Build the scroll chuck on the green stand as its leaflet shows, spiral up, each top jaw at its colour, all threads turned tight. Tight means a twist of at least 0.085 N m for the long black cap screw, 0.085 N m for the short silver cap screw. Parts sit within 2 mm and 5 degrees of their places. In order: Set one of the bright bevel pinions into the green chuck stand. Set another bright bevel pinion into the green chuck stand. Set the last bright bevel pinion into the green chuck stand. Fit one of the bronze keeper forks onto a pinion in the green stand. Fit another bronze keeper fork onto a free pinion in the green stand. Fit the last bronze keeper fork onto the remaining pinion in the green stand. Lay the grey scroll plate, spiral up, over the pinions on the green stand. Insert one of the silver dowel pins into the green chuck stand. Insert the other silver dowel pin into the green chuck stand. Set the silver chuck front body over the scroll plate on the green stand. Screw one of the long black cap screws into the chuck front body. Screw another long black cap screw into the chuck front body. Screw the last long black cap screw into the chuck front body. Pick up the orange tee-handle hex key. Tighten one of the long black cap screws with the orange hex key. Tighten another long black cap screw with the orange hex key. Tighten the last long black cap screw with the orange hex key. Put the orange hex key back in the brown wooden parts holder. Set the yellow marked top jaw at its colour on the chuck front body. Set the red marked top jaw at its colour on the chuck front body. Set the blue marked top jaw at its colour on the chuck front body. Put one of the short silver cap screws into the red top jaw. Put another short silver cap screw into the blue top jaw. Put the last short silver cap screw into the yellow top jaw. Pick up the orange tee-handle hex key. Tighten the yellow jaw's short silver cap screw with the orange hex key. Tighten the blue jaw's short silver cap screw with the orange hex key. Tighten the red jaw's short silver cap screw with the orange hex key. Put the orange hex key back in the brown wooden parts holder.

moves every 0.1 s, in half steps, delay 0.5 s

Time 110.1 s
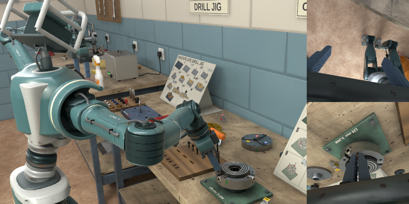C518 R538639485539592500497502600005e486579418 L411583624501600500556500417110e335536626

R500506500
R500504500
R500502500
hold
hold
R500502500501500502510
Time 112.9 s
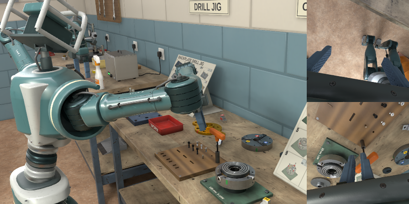C518 R533622532521597492534500594013e513564462 L411583624501600500556500417110e335536626

R502560499
R500540500e502510506
R500524500
R500510500
hold
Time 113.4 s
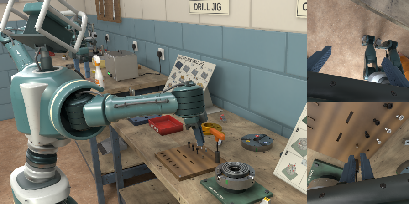C518 R533644536519598492537500593013e516574468 L411583624501600500556500417110e335536626

hold
hold
hold
R501508502498502501503
R501516502500502503500
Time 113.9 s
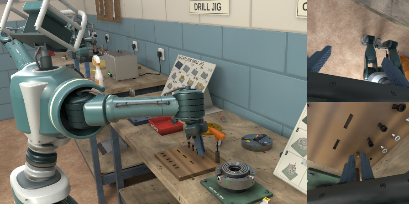C518 R533651536520598492537500593013e516576469 L411583624501600500556500417110e335536626

R500518500
R502514499
R500508500
hold
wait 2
R500500500500500500484
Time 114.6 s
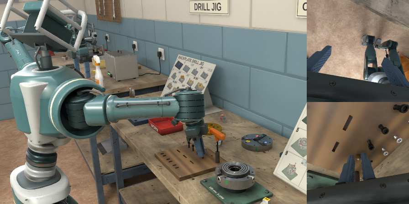C518 R533653536518598492538501593016e516577470 L411583624501600500556500417110e335536626

hold
hold
hold
hold
hold
hold
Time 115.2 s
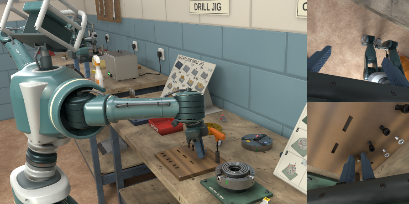C518 R533654536518598492538500593006e516577470 L411583624501600500556500417110e335536626

hold
R500490500
R500474500
R500448500
R500426500
R499402498
R499386498
R501378494498496501500e490446490
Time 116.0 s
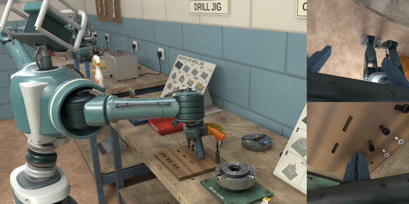C518 R533653537518598492538500593004e516576469 L411583624501600500556500417110e335536626

R505384487498484501500
R522418458500450500500
R535458429500416500500
R542488411500400500500
R541498412499398498500
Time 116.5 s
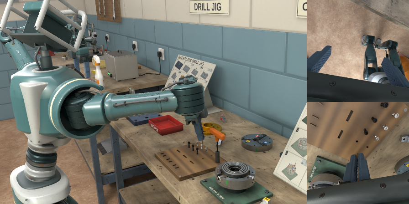C518 R533629536518598492538500593004e515566466 L411583624501600500556500417110e335536626

R539506416499398498500
R535512419499400498500
R535518419500402500500
R535524419500404500500
R535530419500404500500
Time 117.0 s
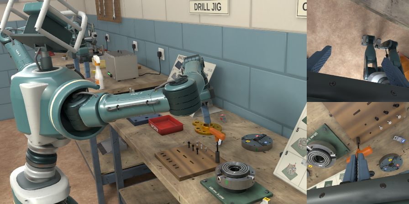C518 R541614521519598504479500598005e508567445 L411583623501600500556500417110e335536626

R533534418499404498500e482510478
R533534415499402498500e488504486
R533534415499404498500
R533534418500404500500
R528538429500418500500
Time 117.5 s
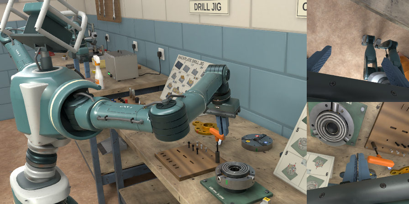C518 R550619500509598518412499547005e499574430 L411583624501600500556500417110e335536626

R518544453499444498500
R510546476499470498500
R504536492
R502520499
hold
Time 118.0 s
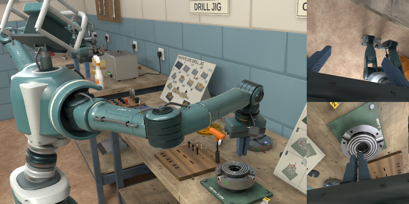C518 R558628478491598519406499465005e499575430 L411583624501600500556500417110e335536626

R500502500
hold
hold
R500504500
R499508498502500499500
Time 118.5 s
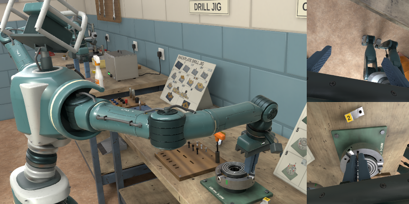C518 R560636473488598517415499447005e499577431 L411583624501600500556500417110e335536626

R499512498
R500512500
R500510500
hold
R500500500
hold
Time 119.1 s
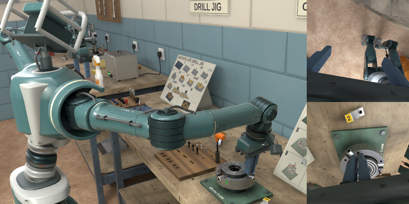C518 R560637473489598517415500448005e499577430 L411583624501600500556500417110e335536626

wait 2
R500502500
R500506500
R500508500
R500508500
hold
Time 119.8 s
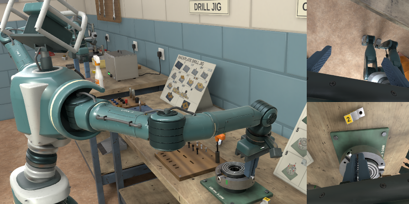C518 R560639473489598518415500448005e499577430 L411583624501600500556500417110e335536626

hold
R500504500500500500510
R500504500500500500508
hold
hold
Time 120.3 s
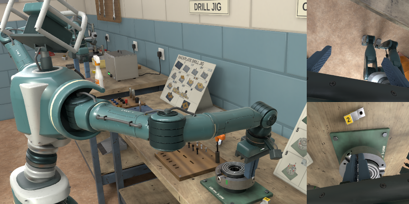C518 R560640473489598518415500448005e499578431 L411583624501600500556500417110e335536626

hold
hold
hold
hold
R500486500
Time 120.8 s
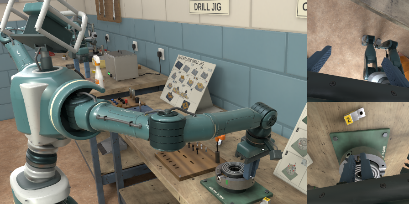C518 R560641473489598518415500448013e499578431 L411583624501600500556500417110e335536626

R500472503
R499452520497500500500
R500440542493500497500
R502438575488500494500e525472536
R502442599486500490500e533468550
R502448606485500489500
R502454599484500492500
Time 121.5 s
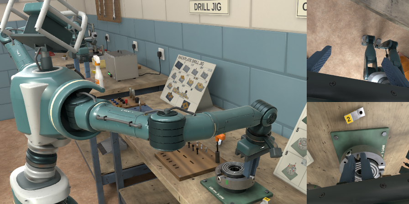C518 R560637474489598517415500448013e499577431 L411583624501600500556500417110e335536626

R503462581488500494500
R502472562491500494500
R500484542494500495500
R500494527
R501500512
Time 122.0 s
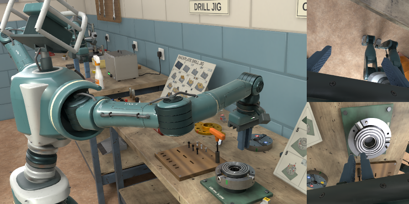C518 R560622495496600507415500448013e508570444 L411583624501600500556500417110e335536626

hold
R500500500500500500500
R500500500
B500499501
B502496509
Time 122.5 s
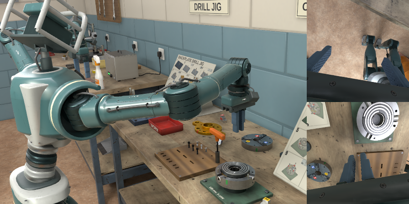C518 R561617508500600500415500447013e511567452 L411583624501600500556500417110e335536626

B507490524
B513484542
B518478557
B521475566
B521474569
B520475566
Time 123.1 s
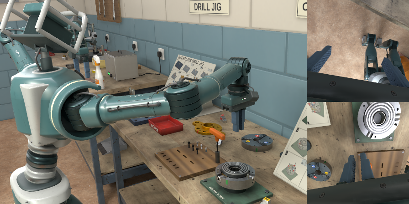C518 R562617510500600500416500446013e515567455 L410583623501600500557500418110e334536623

B518478559
B514482547
B509489530
hold
hold
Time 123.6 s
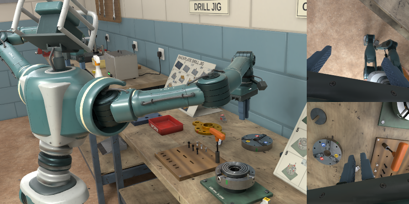C518 R575617542500600500429500429013e542567479 L402583620501600501573500432110e328536603

hold
hold
hold
hold
hold
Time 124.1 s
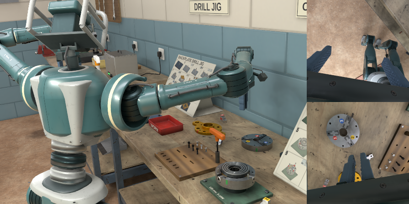C518 R579617561500600500438500421013e552567491 L399583617501600501581500441110e327536594

R500488500500500500487
R503484500500502500500
R518506504500512500500
R533542509500522500500
R545578512500528500500
R550598516500532500500
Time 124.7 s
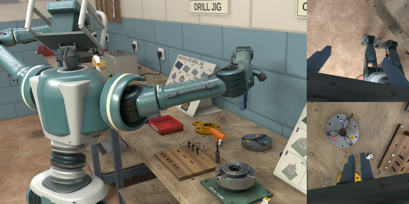C518 R579617560500600500438500422013e551567491 L398583617501600501581500441110e327536594

R549602514500532500500
R542594512500528500500
R530580508502518499500
R516564506502510499500
R507544503
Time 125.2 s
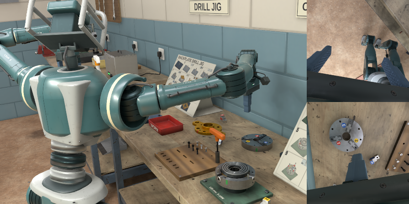C518 R586626562500600500426500432000e552571497 L399583617501600501581500441110e327536594

R501528502
hold
hold
hold
hold
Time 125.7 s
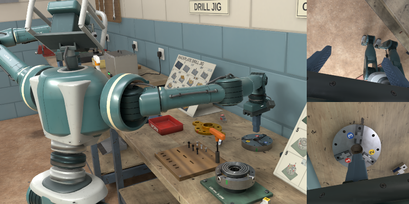C518 R594647564500600500415500447000e551580504 L399583617501600501581500441110e327536594

R500500500
R500504500
R502508499
R502512499
R502518499
R502518499
